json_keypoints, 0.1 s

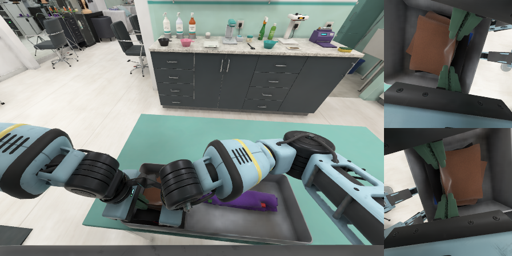R 298 67 882, 6 22 -97, 99 -10 4, 3. L 305 149 880, 1 -22 -98, -99 10 -3, 3. Base. Head 0 46. Camera 180 0 1346, 70 0 -72, 0 -100 0
{"right": {"points": [290.6, 40.9, 998.8, 286.2, 68.3, 881.5, 309.5, 66.0, 882.4]}, "left": {"points": [304.1, 175.3, 997.2, 293.5, 150.1, 879.8, 316.6, 147.7, 880.5]}, "base": [0.0, 0.0, 0.000], "head": [-0.001, 0.801]}

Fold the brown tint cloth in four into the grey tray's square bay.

{"right": {"points": [287.0, 40.6, 992.6, 282.2, 67.3, 875.1, 305.8, 65.0, 876.0]}, "left": {"points": [301.5, 176.3, 991.6, 290.8, 151.8, 874.0, 314.2, 149.4, 874.8]}, "base": [0.0, -0.1, 0.000]}
